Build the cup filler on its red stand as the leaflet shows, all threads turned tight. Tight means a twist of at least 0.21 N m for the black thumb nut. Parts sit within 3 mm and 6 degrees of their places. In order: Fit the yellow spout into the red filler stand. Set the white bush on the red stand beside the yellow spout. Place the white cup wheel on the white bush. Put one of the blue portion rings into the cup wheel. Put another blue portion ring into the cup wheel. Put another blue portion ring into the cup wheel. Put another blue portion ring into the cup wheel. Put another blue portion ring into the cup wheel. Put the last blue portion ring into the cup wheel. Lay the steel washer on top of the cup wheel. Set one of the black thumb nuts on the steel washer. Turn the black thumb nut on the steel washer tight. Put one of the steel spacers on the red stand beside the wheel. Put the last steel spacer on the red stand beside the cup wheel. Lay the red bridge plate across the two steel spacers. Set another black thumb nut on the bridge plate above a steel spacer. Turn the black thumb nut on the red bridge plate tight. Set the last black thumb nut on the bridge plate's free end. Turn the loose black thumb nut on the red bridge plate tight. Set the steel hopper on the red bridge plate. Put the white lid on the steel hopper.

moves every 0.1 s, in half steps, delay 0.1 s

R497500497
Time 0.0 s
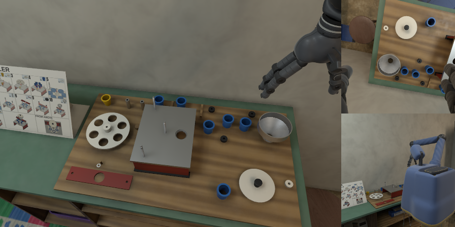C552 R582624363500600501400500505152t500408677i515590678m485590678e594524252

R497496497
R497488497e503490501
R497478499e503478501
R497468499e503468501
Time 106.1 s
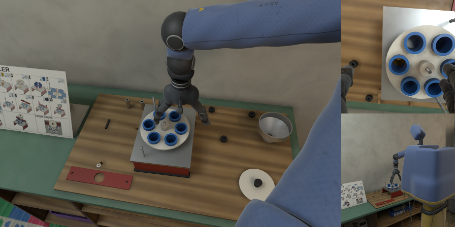C552 R503675379500600501401500515152t500409677i515590679m485589679e594553336

R491484497500504500500t500512500i500488500m500489500
R479470494500508500500t500512500m500489500e492478502
R454468488500514500500t500511500i500489500m500489500e474476517
R425476483500518500500t500508499i500490499m500490499e449460531
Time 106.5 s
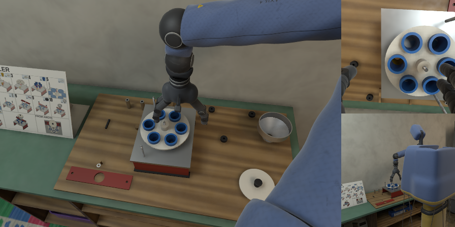C552 R501672379500600501402500518140t500418677i515580679m485580679e593551336

R405492479500520500500t500506499i500490499m500490499e424458546
R393504476500520500500t500506500i500489500m500490500e416476553
R389514475500520500500t500506500i500488500m500488500e417504556
R391520475498520501500t500507500i500488500m500488500e415516555
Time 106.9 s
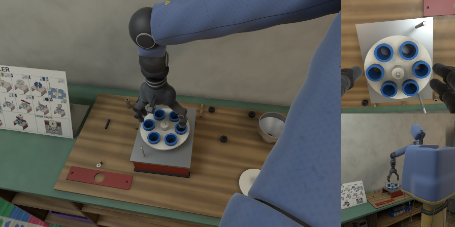C552 R485669376500600501405500530121t500426676i515569678m485569678e578544346

R393522474498520501500t500508500i500488500m500489500e412516552
R393522474501518502500t500509500i500488500m500488500e412522548
R390522473501518502500t500509500i500488498m500488498e407524545
R391524475501520502500t500509500i500488493m500488493e404526542
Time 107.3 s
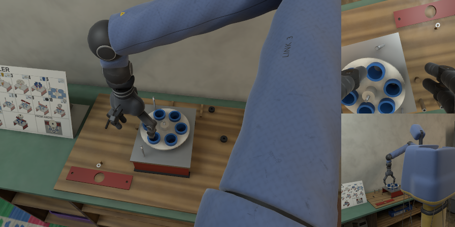C552 R462673371501600501410500545099t500434676i515556678m485556678e557547358

R393530476500520500500t500509500i500488487m500488487e401530539
R398540477500520500500t500509500i500487484m500488484e406538535
R405552479503518501500t500510497i500489488m500489488e409550530
R413568480503518501500t500512490i500490494m500489494e414560526
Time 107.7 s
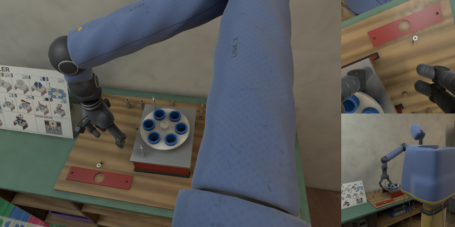C552 R438679365501600500418500557071t500445677i515539669m485539669e534554367

R434584484501520502500t500512486i500491499m500490499e433570520
R454594488501520502500t500513485i500489500m500489500e452580514
R474594492501520502500t500510491i500495500m500495500e473578509
R490586495501518502500t500508496i500495500m500495500e497584505
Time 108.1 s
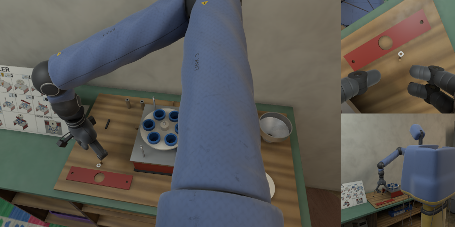C552 R420698362501600500429500570040t500462663i515525660m485525660e518568371

R497566499503516501500t500506499
R501548497503510501500t500505500
R499524498503506501500t500506500
Rt500506500
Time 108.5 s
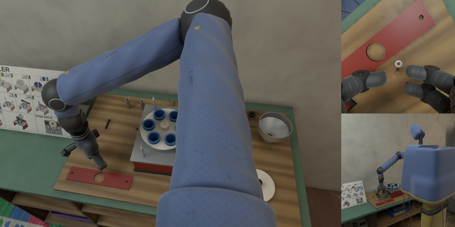C552 R419713361500600501437499578027t500471659i515521660m485520660e516582372

R499500498500500500500t500502500
Rt500502499i500498499m500498499
R497504499t500503500i500499500m500500499
R497516499500502500500t500503499i500498499m500498499
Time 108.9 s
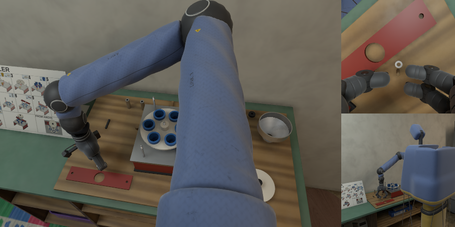C552 R419713361500600501438499579022t500476659i515520660m485520660e517583372

R497530499500504500500t500502500i500501500m500501500
R497540499500506500500
R497542499502506499500
R497536499
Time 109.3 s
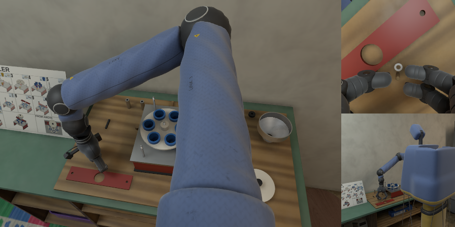C552 R419719362500600500440499580019t500478658i515520660m485519660e517588372

R497524499500502500500
R499514498500502500500
hold
Rt500499501
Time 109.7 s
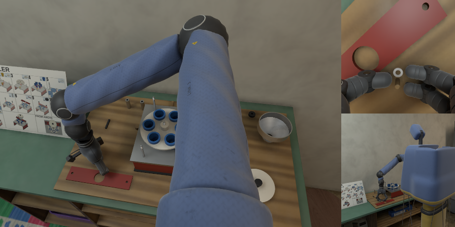C552 R419724362500600501442500582018t500479658i515520660m485520660e516592372

hold
Rt500503501i500496500m500496500
Rt500504501i500495500
Rt500504501m500496500
Rt500504500i500495500m500496500
Rt500504500i500495500m500496500
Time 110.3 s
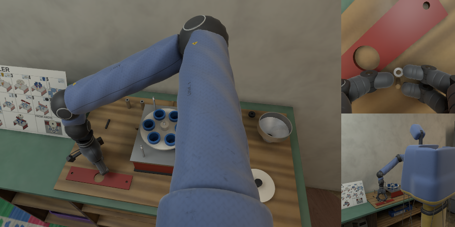C552 R419724362500600500442500582012t500482658i515516660m485516660e516592372

Ri500495500m500496500
Rt500499500i500499500m500496500
Ri500500499m500496501
R497506499m500496501
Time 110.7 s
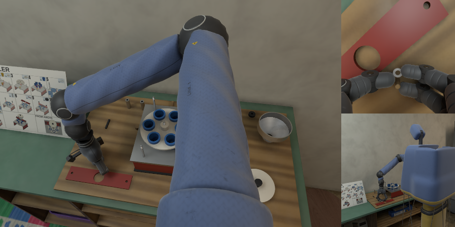C552 R419724362500600500442500582007t500483659i515513660m485511660e516592372

Rt500501500i500499500m500501500
Rt500503499i500498499m500500499
Rt500504499i500497499m500499499
hold
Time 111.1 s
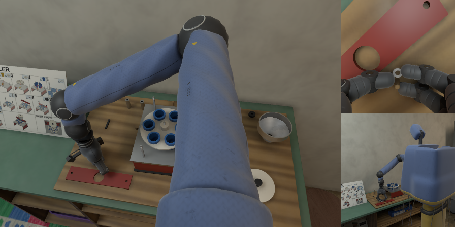C552 R419724362500600501442500582006t500483658i515513660m485510660e516592372

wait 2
Ri500496499
hold
R499502498
R499498498
R497494499
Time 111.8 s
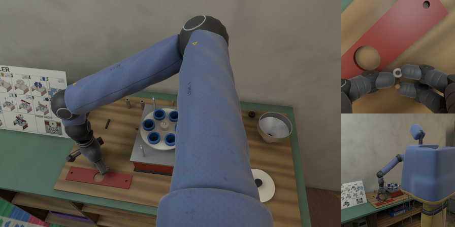C552 R419724362500600501442500582006t500484658i515513660m485510660e516592372

R497488499
R497484497
R499482496
R499480498e503482501
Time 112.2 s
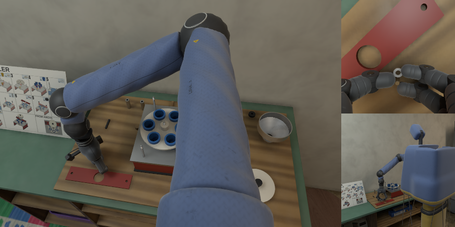C552 R419722362500600501442499582005t500484658i515514661m485509659e516590372

R497476499e501474502
R497472499t500502499
R497472499
R499484498
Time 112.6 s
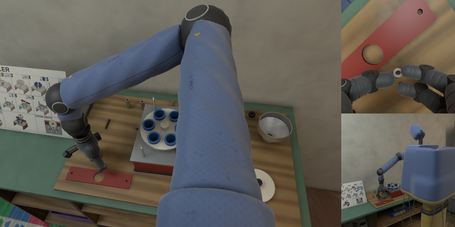C552 R419715362500600501442499582005t500484658i515514661m485509659e517586372

hold
hold
hold
R504486501i500495497
R514470504t500503499
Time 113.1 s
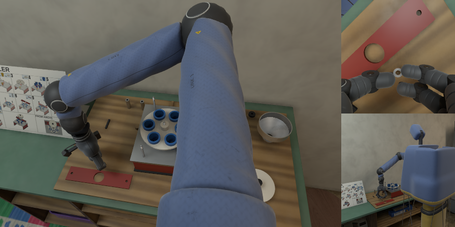C552 R419714362500600501442499582005t500484658i515514661m485509659e517584372

R532458508500498500500
R551456513
R569452519500498500500e575456486
R581452524e584450481
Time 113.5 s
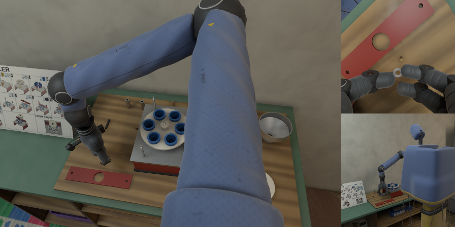C552 R426706364500600501442499581005t500484659i515513661m485509659e526578371

R588454526499498498500e591452476
R588456526499496498500e590462473
R589460528e591464468
R589460528e589462464
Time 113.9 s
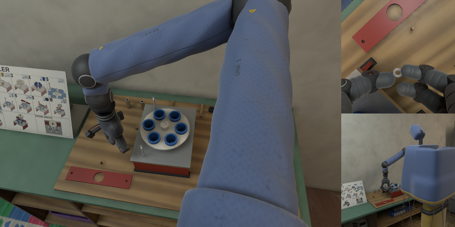C552 R445695370500600501440499580005t500484659i515513660m485509659e545569366

R589460528499498498500e586462461
R591458527e585466457
R589462528499498498500e584470456
R587464528500496500500e577472454
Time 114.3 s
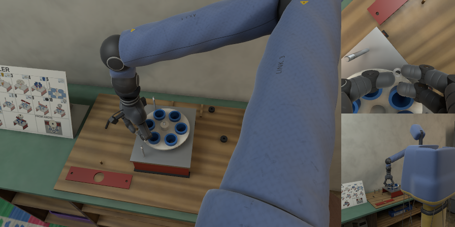C552 R466686376500600501439499579005t500484659i515513660m485509659e564561357

R577470523e566476457
R568478520499498498500e553484464
R549490515e538494475
R533500510e524500484
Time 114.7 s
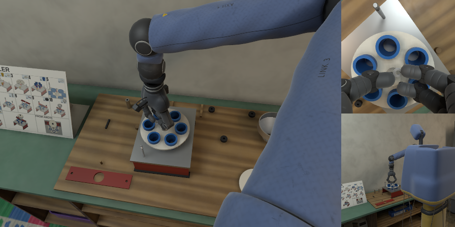C552 R483679382500600501437499578005t500484659i515513660m485509659e579556348

R516504503e512500492
hold
R497500499
hold
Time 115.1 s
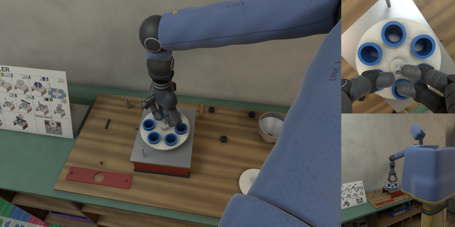C552 R488679383500600501437499578005t500484659i515513660m485509659e582556346

hold
R499504498
R497508499
R497510499
